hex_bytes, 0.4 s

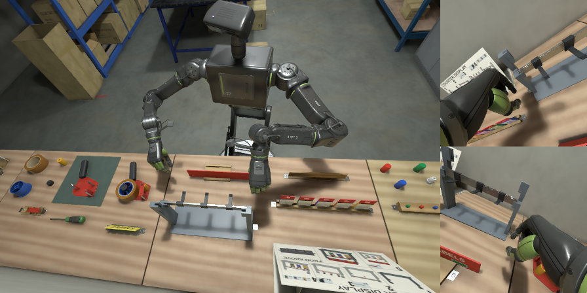R -347 840 465, 29 91 -29, -11 -27 -96, 10, tips 15 29 124, 15 64 126, 6 43 74, -10 40 66, -22 39 60. L 31 782 326, -5 100 -3, 7 3 100, 6, tips 15 -32 123, 15 -62 124, 7 -43 74, -10 -40 66, -22 -39 59. Base. Camera 1011, -11 83 55, 99 13 0

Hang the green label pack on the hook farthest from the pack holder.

800800800800800800E6F800800800800800800800800800800800800800800800365844901800A4778DEEE7F78448197F67C08188017FF8158017FF80C8037F6801800800800
